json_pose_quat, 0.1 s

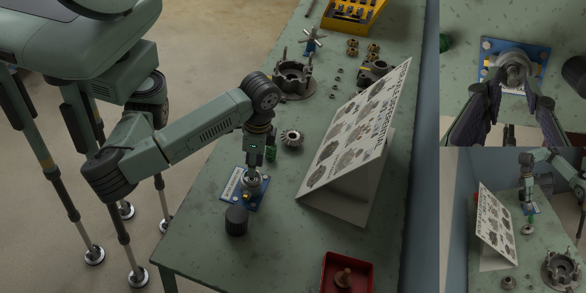R 582 -68 106, 0 0 -100, 17 -99 0, 29. Camera 747 -686 865, -26 63 -73, 92 39 0
{"arm": {"position": [0.582, -0.068, 0.106], "rotation": [0.000, -0.997, -0.083, -0.001], "gripper": 0.029}}

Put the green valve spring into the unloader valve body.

{"arm": {"position": [0.585, -0.040, 0.130], "gripper": 0.045}}
